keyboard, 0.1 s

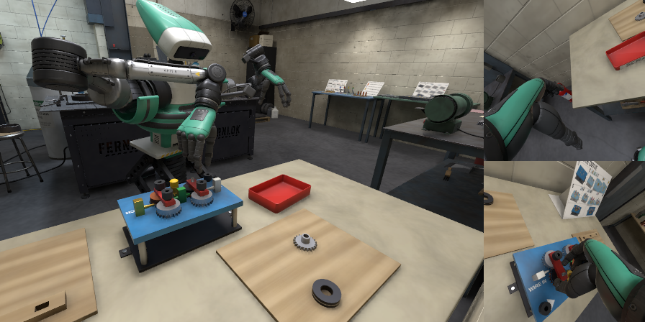R -88 221 534, 0 100 1, -29 1 -96, 17, tips 15 24 124, 15 70 125, 6 43 74, -10 40 66, -22 39 59. L 134 131 1017, 1 100 0, -83 1 55, 96, tips 15 12 123, 21 -106 124, 4 -106 125, -13 -107 122, -28 -104 102. Base. Camera 383, 1 36 93, 100 -3 0

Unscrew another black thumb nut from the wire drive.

R> r1 s11 e11 x1
